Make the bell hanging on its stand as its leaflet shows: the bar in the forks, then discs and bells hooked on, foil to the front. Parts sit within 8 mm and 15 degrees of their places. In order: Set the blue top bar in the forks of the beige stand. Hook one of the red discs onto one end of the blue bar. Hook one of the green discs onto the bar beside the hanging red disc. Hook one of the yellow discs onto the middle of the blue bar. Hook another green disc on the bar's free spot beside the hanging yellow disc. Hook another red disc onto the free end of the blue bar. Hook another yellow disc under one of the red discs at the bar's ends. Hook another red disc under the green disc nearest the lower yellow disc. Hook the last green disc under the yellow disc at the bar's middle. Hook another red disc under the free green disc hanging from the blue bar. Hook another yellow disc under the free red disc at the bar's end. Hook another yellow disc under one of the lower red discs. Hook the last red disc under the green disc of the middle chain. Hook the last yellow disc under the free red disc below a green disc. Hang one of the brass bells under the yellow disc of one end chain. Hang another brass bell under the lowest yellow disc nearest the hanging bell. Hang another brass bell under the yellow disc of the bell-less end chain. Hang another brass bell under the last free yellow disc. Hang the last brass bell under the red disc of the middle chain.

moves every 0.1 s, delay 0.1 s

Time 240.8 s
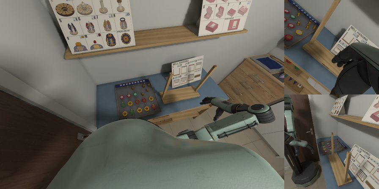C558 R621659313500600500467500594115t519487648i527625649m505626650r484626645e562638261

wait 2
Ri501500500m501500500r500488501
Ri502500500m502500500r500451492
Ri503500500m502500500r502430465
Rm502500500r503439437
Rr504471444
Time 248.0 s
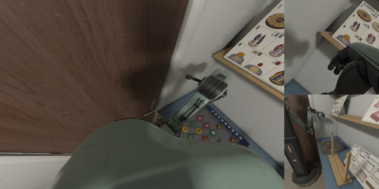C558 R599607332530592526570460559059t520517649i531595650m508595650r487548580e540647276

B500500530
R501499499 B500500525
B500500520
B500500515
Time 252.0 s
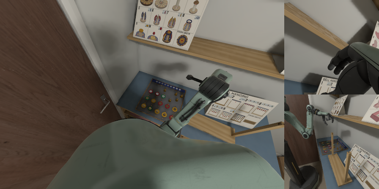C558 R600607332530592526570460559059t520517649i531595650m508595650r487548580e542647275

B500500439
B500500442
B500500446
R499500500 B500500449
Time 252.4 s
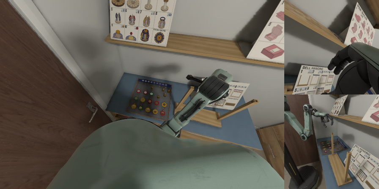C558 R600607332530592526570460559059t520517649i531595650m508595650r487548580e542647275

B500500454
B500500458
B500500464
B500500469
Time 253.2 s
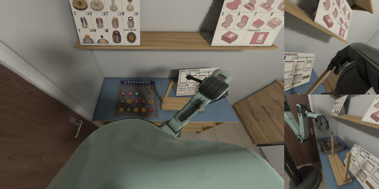C558 R599608332530592526570460559059t520517649i531595650m508595650r487548580e541647276

hold
hold
hold
R500501500
R500504500e500504500
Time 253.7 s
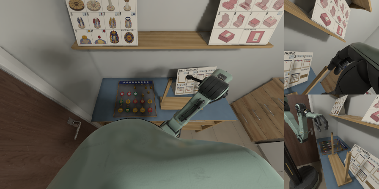C558 R599607332530592526570460559059t520517649i531595650m508595650r487548580e541647276

R500509500e500510500
R500515500e501515501
R500520500e500520500
R500524500e498523498
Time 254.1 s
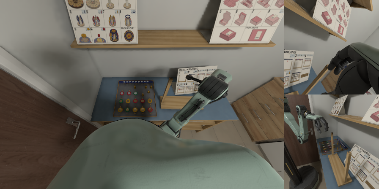C558 R599608332530592526570460559059t520517649i531595650m508595650r487548580e540649276

R500526500e496524496
R500523500e497522498
R500518499e501519500
R500518499e501519501
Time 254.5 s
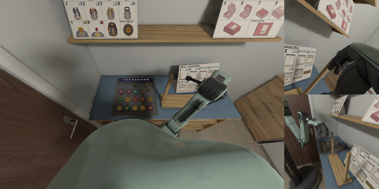C558 R599609332530592526570460559059t520517649i531595650m508595650r487548580e539648275

R500520500e500520500
R500520500e500520500
R500519500e500520500
R500518500e501519501
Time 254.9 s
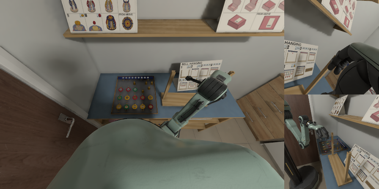C558 R599609332530592526570460559059t520517649i531595650m508595650r487548580e539649275

R500519500e501520501
R500521500e499521500
R500521500e499520500
R499519500e500520501
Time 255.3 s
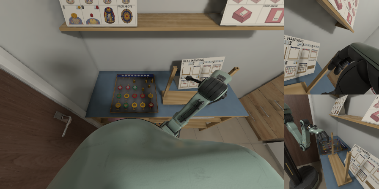C558 R599609332530592526570460559059t520517649i531595650m508595650r487548580e539649275

R499520500e500520500
R500520500e500520500
R500519500e501519500
R500517500e502518502
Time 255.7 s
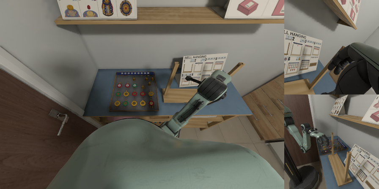C558 R599609332530592526570460559059t520517649i531595650m508595650r487548580e539649275

R500513500e505516504
R500508500e504510503
hold
hold
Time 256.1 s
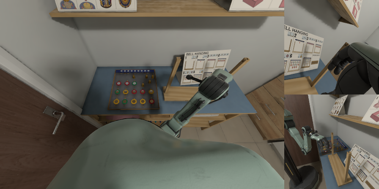C558 R599607332530592526570460559059t520517649i531595650m508595650r487548580e541647276

hold
hold
R494495505502497500500
R487489510504493501500
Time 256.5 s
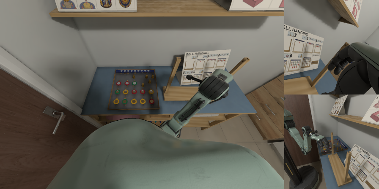C558 R599607332530592526570460559059t520517649i531595650m508595650r487548580e541647276

R481481514505490501500
R477476517507487501500
R473472519508485502500
R471471519509484502500
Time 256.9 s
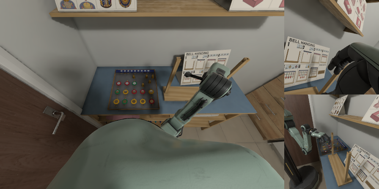C558 R590598340524589539560455566059t520517649i531595650m508595650r487548580e545643280

R467471519509483502500
R463473520508483502500
R460478521506483502500
R457482522505484502500
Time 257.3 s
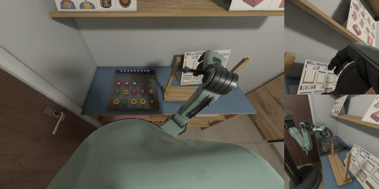C558 R574586349510584553544448574059t520517649i531595650m508595650r487548580e548638285

R456487523503485502500
R455493523502486501500
R455500524500488501500
R455505526499490501500
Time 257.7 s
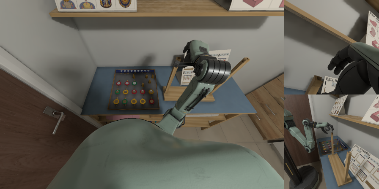C558 R554581359497582557528446580059t520517649i531595650m508595650r487548580e543636293

R456510527498491501500
R458516526496492500500
R459521526495493499500
R462524527494494499500
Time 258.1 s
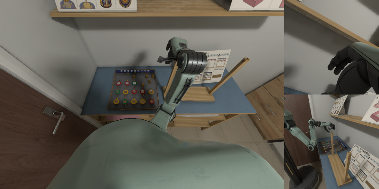C558 R534587370490585551517451585059t520517649i531595650m508595650r487548580e529638300

R465527528493495499500
R467530528492496498500
R470533528492497498500
R473535529492497497500
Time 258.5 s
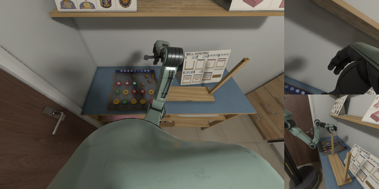C558 R519600382488591540510461592059t520517649i531595650m508595650r487548580e516640302

R477536530492498497500
R479537532492498497500
R481538533492498497500
R483538533492499497500
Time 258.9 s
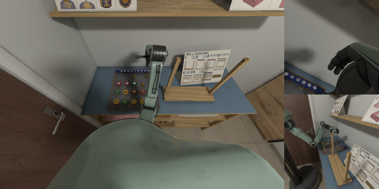C558 R509616396491596527504474596059t520517649i531595650m508595650r487548580e508641304

R485538533493499497500
R486538533494499497500
R487538534494499498500
R488539534494499498500
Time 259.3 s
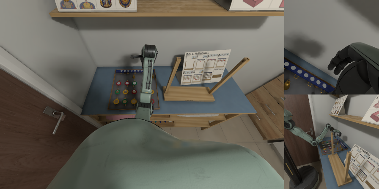C558 R502634410495599514501486599059t520517649i531595650m508595650r487548580e503638308

R488539534495500498500
R488539533496500498500
R489538531497500498500
R490536529497500498500
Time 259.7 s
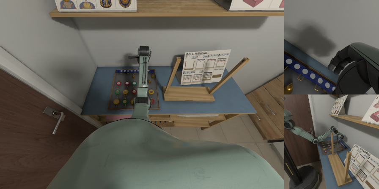C558 R496651424498600504500496600059t520517649i531595650m508595650r487548580e499632314

R491532525498500498500
R491528521499499499500
R493522516
R496515511501500500500
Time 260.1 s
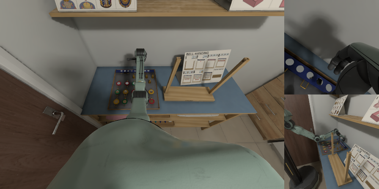C558 R491665434500600499498501600059t520517649i531595650m508595650r487548580e497625320

R499508505
R501501501501501500500
R501499500
hold
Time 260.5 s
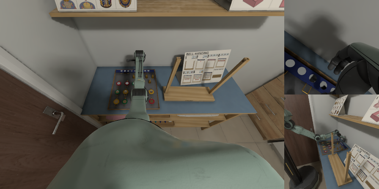C558 R490668436500600500499500600059t520517649i531595650m508595650r487548580e496624321

R501501501t500502500i500499500m500499500
R501509501t500505500i500495500m500495500
R500517501t500505500
R500520500t500505500i500495500m500495500
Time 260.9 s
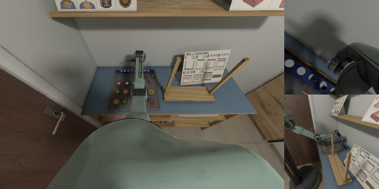C558 R490672436500600500499500600052t520521649i531592650m508591650r487548580e496624321

R500518500t500504500i500495500m500495500
R500513500t500504500i500495500m500495500
R500507500t500504500i500495500m500495500
R500503500t500504500i500495500m500495500
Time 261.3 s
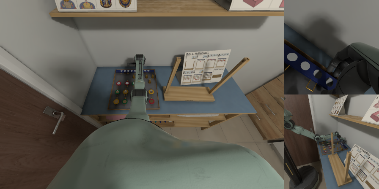C558 R490678436500600500499500600043t520525649i531586650m508586650r487548580e496625320

Rt500504500i500495500m500495500
Rt500504500i500495500m500495500
Rt499505500i500495500m500495500
Rt499500500i500498500m501500500
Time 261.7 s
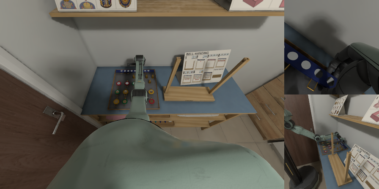C558 R490678436500600500499500600034t520528649i531581650m508581650r487548580e496625320

Rt500509498i500497499m500496498r500500499
R500499500t502519495i499493497m500492496r500500496
R500490500t502527492i499488496m499488495
R499478499500499499500t502525493r500500496
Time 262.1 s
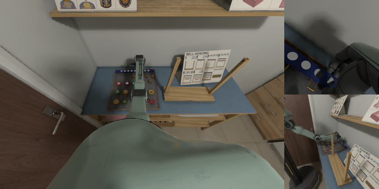C558 R490677436500600500499500600031t520530648i531580649m508580649r487548577e496625320

R496465496502497498500t502525493i498487497m499488496r500500497
R491456493505496496500r500500497
R487452489507495495500r500500497
R485449486508494495500r500501497
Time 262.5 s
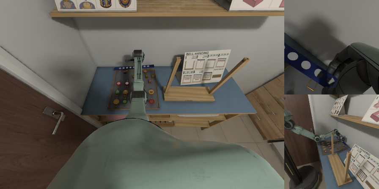C558 R487659434505600508493492599030t520530648i530580650m508580649r487549573e494628317

R486450483509494495500
R487450480509494495500r500501497
R488451477509494495500
R489451476511495495500r500501497
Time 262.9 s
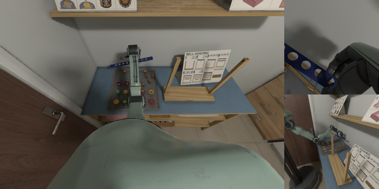C558 R482636426511597523483479596030t520530648i530580650m508580649r487550570e491634312

R491452474512495496500
R495453471513494497500
R501454471515494497500r499501499
R507455471516495498500
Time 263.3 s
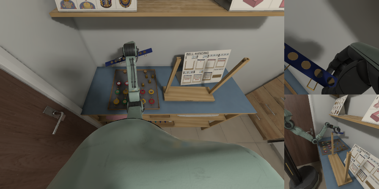C558 R480615414513588545474459588030t520530648i530580650m508580649r487551568e491640306

R517458473517496499500
R527461476517497500500
R536466479516498502500
R542470481515499503500
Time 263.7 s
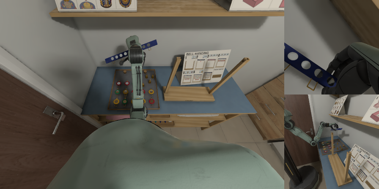C558 R490597404511574567470438573030t520530648i530580650m508580649r486551567e498645299

R546473482514500503500
R547476482512500503500
R548478482511501504500
R548479483511501504500
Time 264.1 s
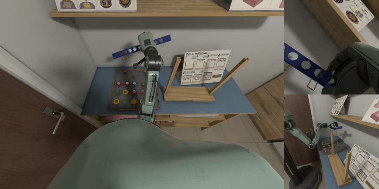C558 R511586397507560580474424560030t520530648i530580650m508580649r486551567e510648293

R548481483510501504500
R549482483509501504500
R549482483508501505500
R550483483508501505500
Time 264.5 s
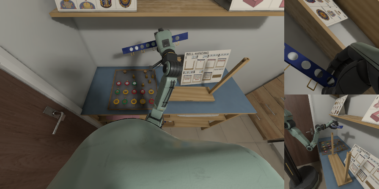C558 R535575389504547588481414547030t520530648i530580650m508580649r486551567e522649288

R550485484508501504500
R550486484508501504500
R551487485507500505500
R552488485507500505500
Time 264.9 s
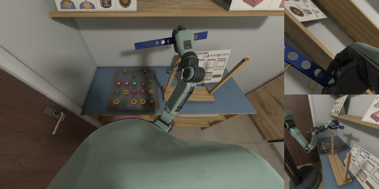C558 R555570383502538592486409538030t520530648i530580650m508580649r486551567e534647283

R552491486507500504500
R552494486507499504500
R553496486508499505500
R553500486508500505500
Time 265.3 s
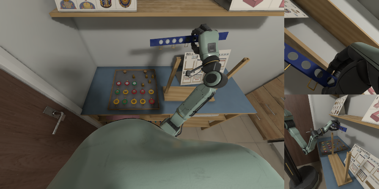C558 R578566376498528596492404528030t520530648i530580650m508580649r486551567e544645278

R553505486508501505500
R552508485508501505500
R549514484509501504500
R545520484510502503500
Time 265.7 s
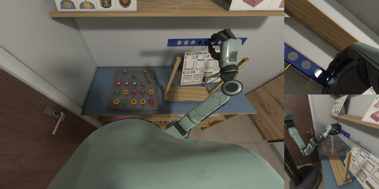C558 R601569370497515599499401515030t520530648i530580650m508580649r486551567e550643273

R536524485509502502500
R525524488508503501500
R515521492506503500500
R507517496504502499500
